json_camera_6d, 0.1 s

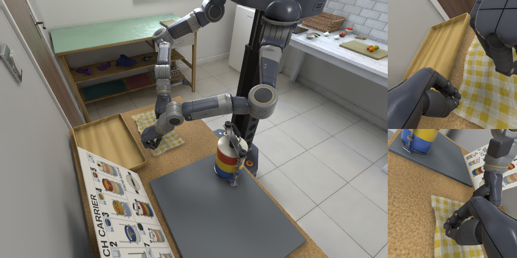R -120 -29 976, -1 77 64, 7 64 -76, 0, tips 15 42 125, 24 50 126, 7 51 125, -10 40 65, -21 39 58. L -172 74 893, 2 74 67, 98 13 -17, 0, tips 16 -44 123, 24 -52 126, 5 -50 125, -10 -41 61, -21 -40 56. Base. Camera 707, 2 -72 -69
{"right": {"position": [-0.120, -0.029, 0.976], "rotation": [0.998, -0.039, 0.056, 0.068, 0.642, -0.763], "gripper": 0.000, "thumb": [0.015, 0.042, 0.125], "index": [0.024, 0.050, 0.126], "middle": [0.007, 0.051, 0.125], "ring": [-0.010, 0.040, 0.065], "little": [-0.021, 0.039, 0.058]}, "left": {"position": [-0.172, 0.074, 0.893], "rotation": [0.218, -0.660, 0.719, 0.976, 0.133, -0.174], "gripper": 0.000, "thumb": [0.016, -0.044, 0.123], "index": [0.024, -0.052, 0.126], "middle": [0.005, -0.050, 0.125], "ring": [-0.010, -0.041, 0.061], "little": [-0.021, -0.040, 0.056]}, "base": [0.000, 0.000, 0.000]}

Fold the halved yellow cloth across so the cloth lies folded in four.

{"right": {"position": [-0.104, -0.012, 0.960], "rotation": [0.980, -0.124, 0.155, 0.198, 0.621, -0.758], "gripper": 0.000, "thumb": [0.015, 0.045, 0.124], "index": [0.023, 0.049, 0.125], "middle": [0.007, 0.050, 0.125], "ring": [-0.010, 0.040, 0.065], "little": [-0.021, 0.040, 0.059]}, "left": {"position": [-0.172, 0.075, 0.893], "rotation": [0.376, -0.624, 0.684, 0.926, 0.235, -0.295], "gripper": 0.000, "thumb": [0.016, -0.045, 0.123], "index": [0.023, -0.049, 0.125], "middle": [0.006, -0.050, 0.125], "ring": [-0.010, -0.041, 0.060], "little": [-0.021, -0.040, 0.055]}, "base": [0.000, 0.000, 0.000]}
